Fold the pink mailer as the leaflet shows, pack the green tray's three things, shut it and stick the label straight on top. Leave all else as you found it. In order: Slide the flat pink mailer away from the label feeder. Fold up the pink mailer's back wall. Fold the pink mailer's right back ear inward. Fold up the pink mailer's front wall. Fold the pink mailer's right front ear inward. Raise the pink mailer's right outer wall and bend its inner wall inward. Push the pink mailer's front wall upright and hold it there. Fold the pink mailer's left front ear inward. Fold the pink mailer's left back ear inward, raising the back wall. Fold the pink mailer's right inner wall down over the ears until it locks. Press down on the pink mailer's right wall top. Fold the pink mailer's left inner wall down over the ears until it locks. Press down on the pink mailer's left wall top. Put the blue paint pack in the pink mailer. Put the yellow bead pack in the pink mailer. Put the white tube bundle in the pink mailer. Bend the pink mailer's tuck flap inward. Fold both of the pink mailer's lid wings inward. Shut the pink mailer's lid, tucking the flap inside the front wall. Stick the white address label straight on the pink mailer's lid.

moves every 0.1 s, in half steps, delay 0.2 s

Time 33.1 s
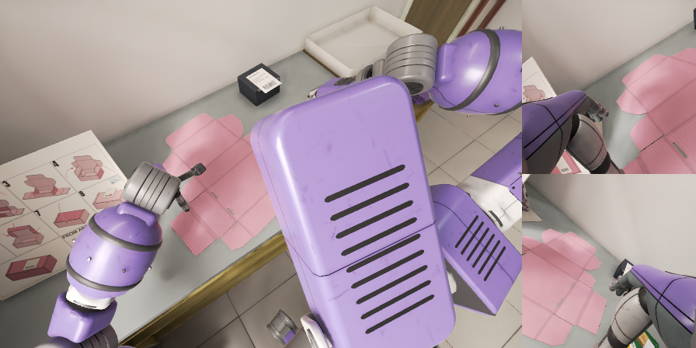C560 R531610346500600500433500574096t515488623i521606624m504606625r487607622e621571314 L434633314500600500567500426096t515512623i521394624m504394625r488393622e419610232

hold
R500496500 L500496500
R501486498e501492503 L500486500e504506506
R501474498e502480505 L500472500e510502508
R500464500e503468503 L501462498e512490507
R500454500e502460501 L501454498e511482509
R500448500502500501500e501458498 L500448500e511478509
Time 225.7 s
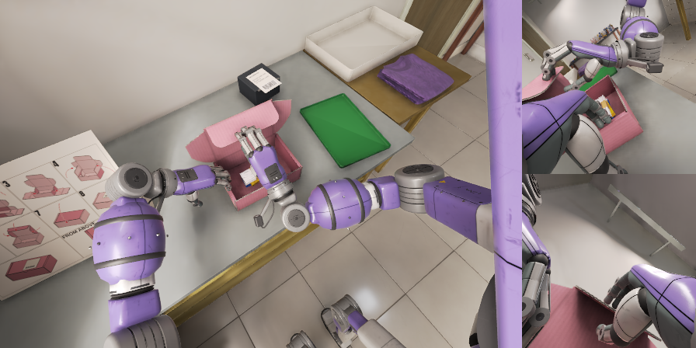C560 R481618339449518584491402515034t515526624i521574625m504576625r487572622e582624309 L458643316511599508414514450073t515497624i521410626m504409625r487409622e446610234

R513452472475500485500t501507498i500495499m500497499r500498499e497492510
R512464478477500486500t501506499i500496499m500497500r500498499 Lm499501501
R515472489476500488500t500497502i500498501r500496500 L500518500
R530482510470500496500t499495502i500498501m500496501 L500506500
R546490529464500505500m500496501 L500488500
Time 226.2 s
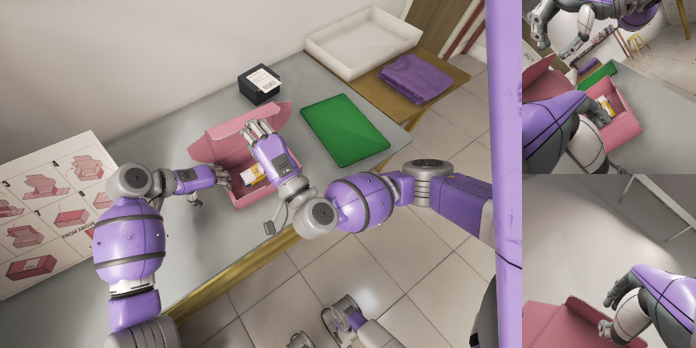C560 R486605331453545577477410538022t516533622i521568624m504572625r487569621e584622311 L458643316511599508414514450073t515497624i521410626m504409625r487409622e446610234

R555494537463498509500t500501500m499500500e556476515 L500472500
R556492537463496509500t500499500m500498500e566468517 L498460499496496501500t500497500i500502500m500504500r500504500
R555494537463496507500e571464514 L497468497490486497500t500491500i500508500m501509499r500509500
R556498537463496507500 L492478498486476492500t500489500i500510500m501512499r500512500
R556500539463494509500m500499500 L490484499482472489500t500489500i500510500m500512500r500512500
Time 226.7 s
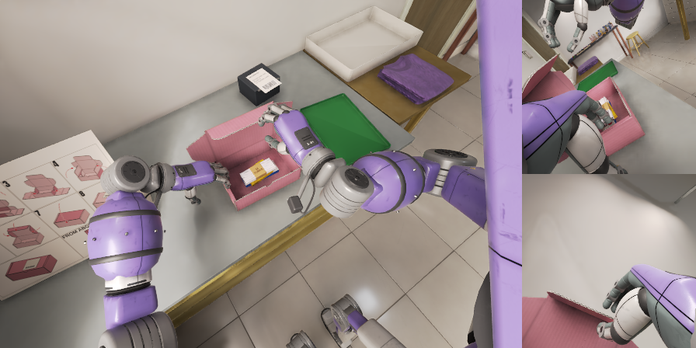C560 R497602337450565558478426564023t515529624i521566625m504569625r487566622e595617314 L458638316510599505415511449071t515497624i521410626m503411626r487410622e445608234

R554502539465492509500 L487486501485470488500t500490500i500511500m500512500r500512500
R556502539465490509500 L485486502485470488500t500490500i500512500m500512500r500512500
R554504539465488509500 L485488502487472488500t500490500m500506500r500505500
R550508538465488509500e585426485 L483486504487472486500t500495500i500507500m500504500r500504500
R546512537468490510500e570430483 L483488504488470484500t500496500r500502500
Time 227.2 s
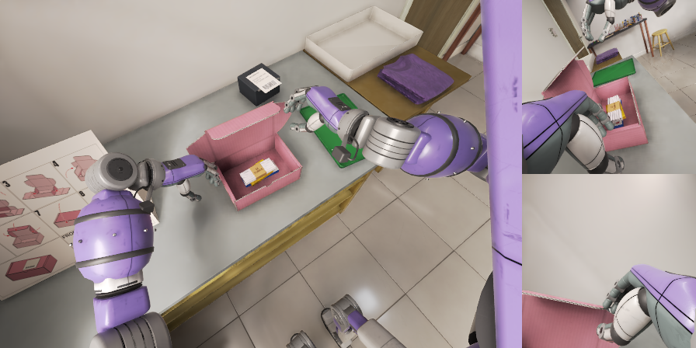C560 R512602346442576531478449583024t515527624i521566625m504566626r487566622e617605315 L455633316519598495432510428037t515481625i521427626m504430626r487429622e443606234

R542516544468490512500 L478488505488470484500t500497499i500504499m500503499
R539520547468486512500 L478488505489470485500t500499500i500501500m500501500
R533520550470486513500 L477486509492470483500t500498500
R526522552470486513500 L478490507490470481500t500499500i500499500m500499500
R514522549472486513500 L480490505490470483500e493496488
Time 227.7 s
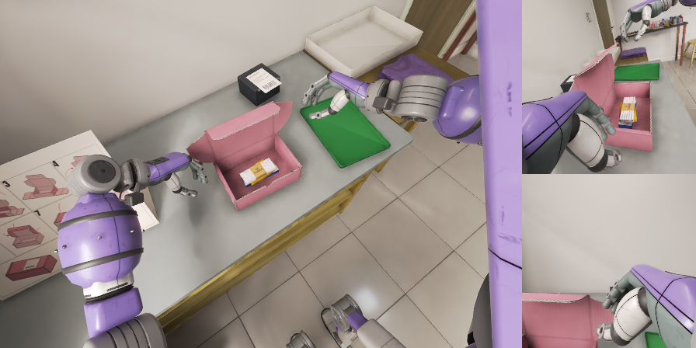C560 R524606356433574500471474592024t515527624i521566625m504566626r487566622e635587310 L451629317535593491455508411023t515473624i521435625m504435625r487433622e442605233

R503522546474486514500 L484488504492470483500
R490524545479486509500 L486486507494470482500
R481526549482486506500 L487488509495468480500
R474526553484484506500 L485488511495470480500
R473524549488486505500 L484488512495470480500
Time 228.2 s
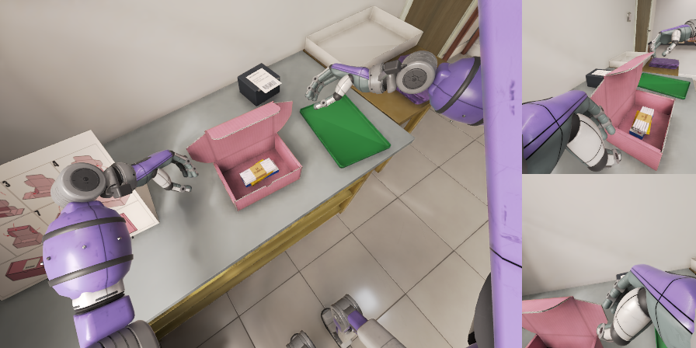C560 R526611368427563473461493592024t515527624i521566625m504566626r487566622e631589313 L446625318552585497483506402023t515472624i521434625m504434625r487433622e441605231

R482516528493492502500 L483486516497468481500
L483486516499470481500
L483484516501468480500
L485488519501468480500
L484488521503468480500
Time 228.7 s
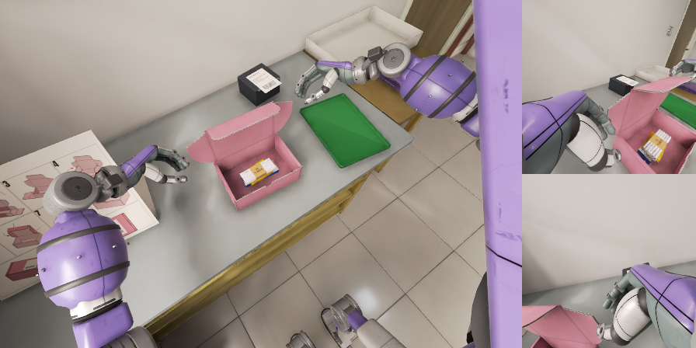C560 R521616377428557461452500588024t515527624i521566625m504566626r487566622e617598319 L442621323566574511513503401023t515472624i521434625m504434625r487433622e441607228

L484486523505470481500
L484486523505470481500
L486488521505472483500
L493496513
L499498504502496499500
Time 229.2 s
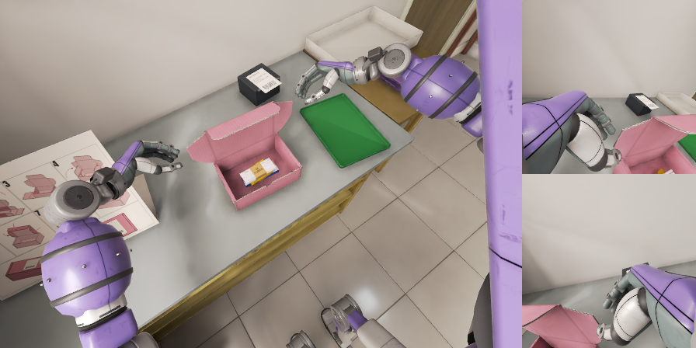C560 R522616377428557461453500588024t515527624i521566625m504566626r487566622e617597319 L438617329572561533541500409023t515472624i521434625m504434625r487433622e442610226

hold
hold
L498502499
hold
R501500498 L500500500
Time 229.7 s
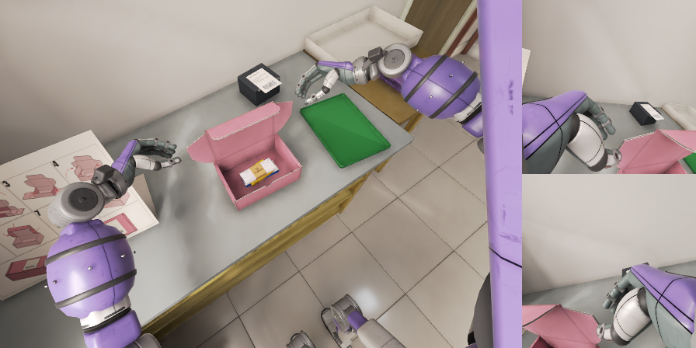C560 R522616377428557461453500588024t515527624i521566625m504566626r487566622e617597319 L438616331572557539547500412023t515472624i521434625m504434625r487433622e443611226

hold
hold
hold
R463510484498502506500t500503500i500496500m500496500r500496500 L533508523503498495500t500497500i500504500m500504500r500504500
R429516469496502514500t500504500i500495500m500494500r500495500 L566516542507498489500t500496500i500505500m500505500r500505500
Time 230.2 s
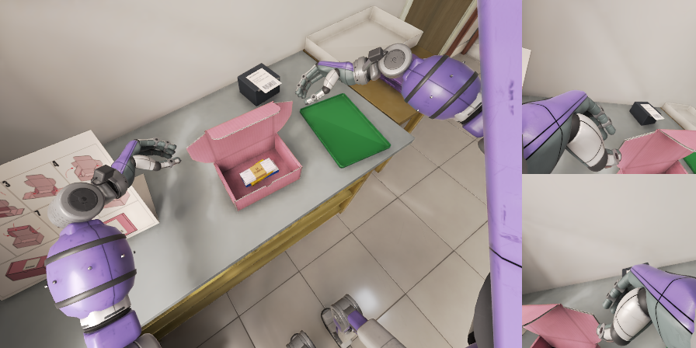C560 R522616376428557461453500588024t515527624i521566625m504566626r487566622e618597318 L437616331572557539547500412023t515472624i521434625m504434625r487433622e443611226

R433518470494502515500t500504500i500495500r500495500e475526500 L564518539510498486500t500496500i500505500m500505500r500505500
R456510480494502515500t500504500i500496500m500496500r500496500e484518498 L542512528510498486500t500496500i500504500m500504500r500504500
R478504490t500499500i500499500m500499500 L519506513t500499500i500501500m500501500
R493502496t500504499i500497499m500498499 L507502504t500495499i500503499m500502500
Rt500501500i500499500m500499500 Lt499500500i500501500m500501500
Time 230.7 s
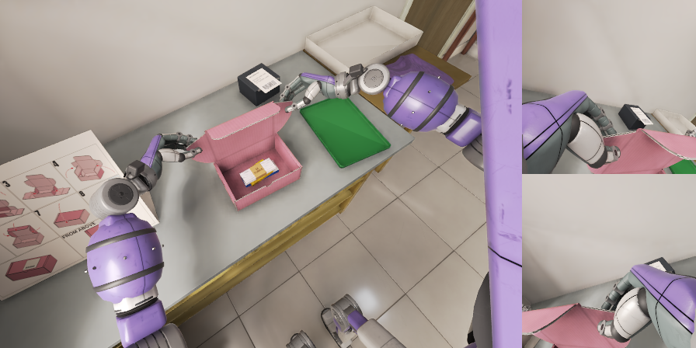C560 R508618371422548460454499589013t515532624i521560625m504560626r487560622e613602318 L450619339577547543548501413012t515467624i521440625m504440625r487440622e449617229

Rt500502500i500499500m500499500r500496500 Lt500496499i500503499r500505500
Rt500505498i500497499m500498499r500495500 Lt500500501i500501501m500502500r500503500
Rt500503500i500496500m500495500 Lt500497500i500504500m500505500r500506500
Rr500495500 Lt500497501m500505500r500506500
Rt500500501i500497500m500496500 Lt500496500i500506500m500505500
Rt500503501i500495500m500495500 Lt500496500m500505500r500501499
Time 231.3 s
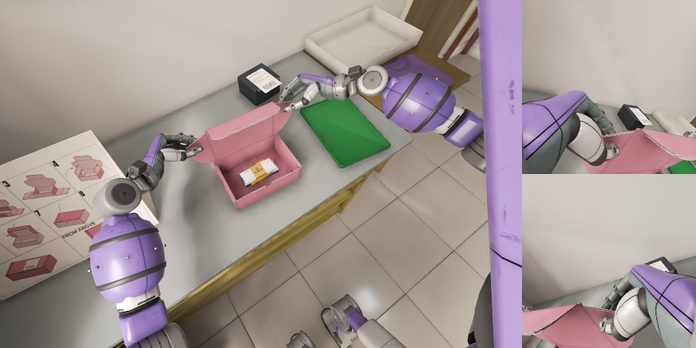C560 R508618371421547460454498589005t515537623i521556625m504557625r487555622e613603318 L450619339577547543549501413006t515464624i521443626m504443625r487444622e449617229

Lt500497499i500500499m500500499r500502499
Rt500502500i500500499m500500499r501498499 Lt500492497i499502498m500501498
Rt501507497i500499498m500500498 Lt501488495i499504497m500502498
Rt501511495i499496497m500498498r501498499 Lt501487496i499506498m500503499r501503499
Rt501512495i499494498r500498499 Lt501488496
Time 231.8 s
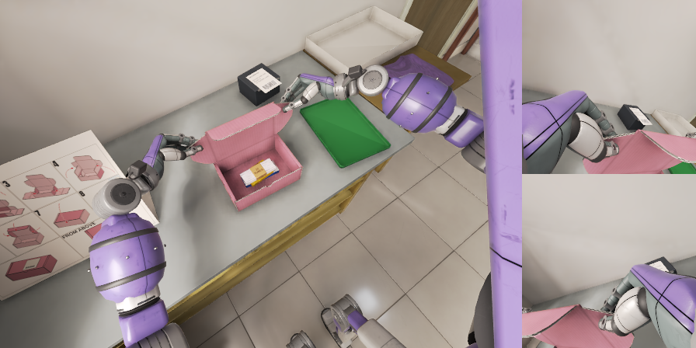C560 R508618371421547460454498589001t515537625i521552626m504552626r487552622e613603318 L450619339577547543549501413000t515462625i521447625m504446625r487447622e449617229

Rm500496499
hold
Lm501503498
hold
R501500498500502500500 L501500498500496500500
R504502493500516500500 L504502493500484500500
R508502486499528502500 L508502486502472501500
